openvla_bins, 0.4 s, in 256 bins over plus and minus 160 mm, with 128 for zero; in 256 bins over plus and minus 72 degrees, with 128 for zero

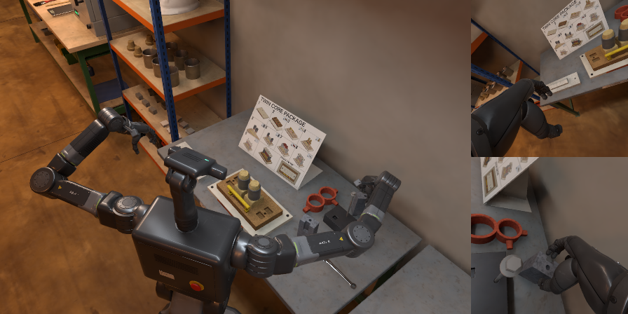R 554 164 1584, 0 72 69, 5 -69 72, 53, tips 15 13 124, 24 81 125, 6 81 125, -10 40 66, -21 39 60. L -373 -45 1529, 1 72 69, -62 55 -56, 66, tips 15 -6 124, 24 -87 125, 6 -87 125, -10 -40 66, -21 -39 60. Base. Camera 2185, 0 -72 -69

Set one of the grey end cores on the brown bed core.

128 133 132 128 128 128 132 128 130 128 128 125 128 128 126 128 128 128 128 128 128 128 128 128 128 128 128 128 176 128 128 128 128 128 128 128 128 128 128 128 128 128 128 128 128 128 128
